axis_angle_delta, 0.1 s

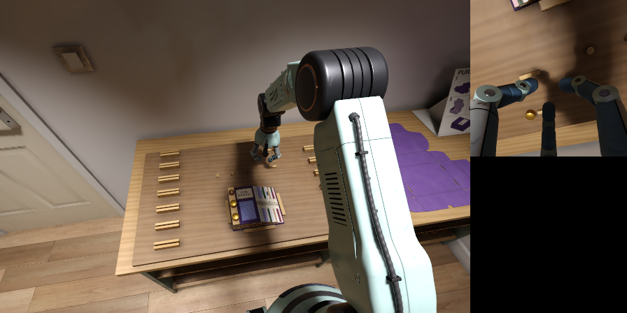R 561 2 85, -2 -2 -100, 75 67 -3, 32, tips 0 -24 146, 21 11 146, -21 12 146. Base. Head -9 52. Camera 43 199 765, 61 -9 -78, -15 -99 0

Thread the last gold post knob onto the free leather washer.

position: 3.2 -3.0 -0.7; rotation: 0.02 -0.03 1.00 22.5; gripper: 3.2; thumb: 0.0 0.0 0.0; index: 0.0 0.0 0.0; middle: 0.0 0.0 0.0
base: 0.0 0.0 0.0
